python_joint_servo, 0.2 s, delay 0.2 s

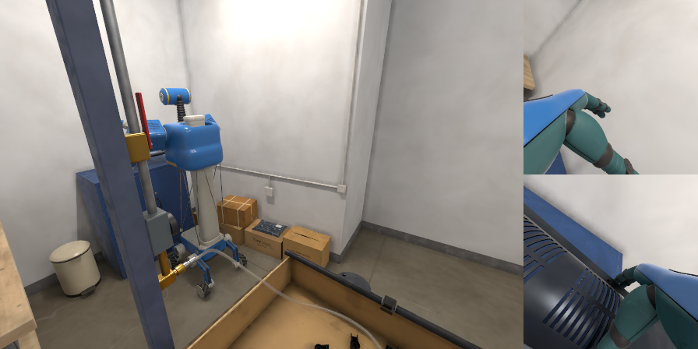R joints 58 23 -38 90 26 -109 64, 628 -61 102, -13 -3 -99, 94 -32 -12, 96, tips 15 -23 117, 21 112 121, 4 114 121. L joints 36 32 -5 131 -13 -84 119, 618 256 395, 95 -30 -2, -30 -95 -8, 96, tips 15 12 123, 21 -106 124, 4 -106 125. Torso joints 635. Base. Camera -1473 873 552, 62 -71 -33, -76 -65 -3
right.servo_j([1.021, 0.397, -0.664, 1.567, 0.460, -1.900, 1.118])
right.gripper.move(0.096)
right.move_thumb(0.015, -0.023, 0.117)
right.move_index(0.021, 0.112, 0.121)
right.move_middle(0.004, 0.114, 0.121)
left.servo_j([0.622, 0.561, -0.088, 2.285, -0.228, -1.474, 2.086])
left.gripper.move(0.096)
left.move_thumb(0.015, 0.012, 0.123)
left.move_index(0.021, -0.106, 0.124)
left.move_middle(0.004, -0.106, 0.125)
torso.move(0.635)
base.move(0.000, 0.000, 0.000)

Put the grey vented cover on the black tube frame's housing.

right.servo_j([1.044, 0.720, -0.767, 1.855, 0.762, -2.030, 1.523])
right.move_thumb(0.015, 0.002, 0.124)
right.move_index(0.020, 0.094, 0.126)
right.move_middle(0.004, 0.102, 0.124)
left.servo_j([0.621, 0.561, -0.088, 2.287, -0.229, -1.475, 2.086])
